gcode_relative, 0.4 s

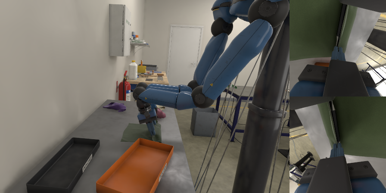R 424 -159 42, -37 1 -93, 93 -2 -37, 2. L 428 -19 42, -36 1 -93, -93 2 36, 2. Base. Camera 442 892 469, 4 -97 -24, -100 -6 5

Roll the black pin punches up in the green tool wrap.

T1 G91 G1 X1.7 Y0.0 Z-2.0 A0.0 B0.6 C-0.1 S2.2
T2 G91 G1 X1.7 Y0.2 Z-1.5 A0.3 B0.8 C0.0 S2.3
